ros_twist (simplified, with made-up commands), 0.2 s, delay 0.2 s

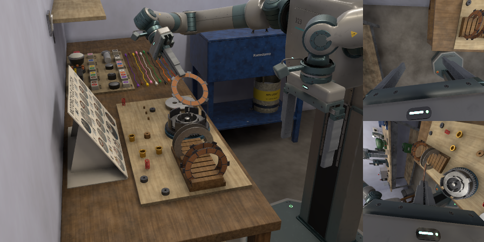R 497 -218 1058, -20 77 -61, 6 -61 -79, 3. L 455 391 1081, 0 0 -100, 0 -100 0, 128. Base. Camera 1021 976 1552, -36 -81 -46, -91 41 -2

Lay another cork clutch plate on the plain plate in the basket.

right_twist: {linear: {x: -0.006, y: -0.085, z: -0.187}, angular: {x: 0.52, y: 0.06, z: 0.19}}
right_gripper: {position: 0.000}
left_twist: {linear: {x: 0.000, y: 0.000, z: 0.000}, angular: {x: 0.00, y: 0.00, z: 0.00}}
left_gripper: {position: 0.128}
cmd_vel: {linear: {x: 0.000, y: 0.000}, angular: {z: 0.00}}
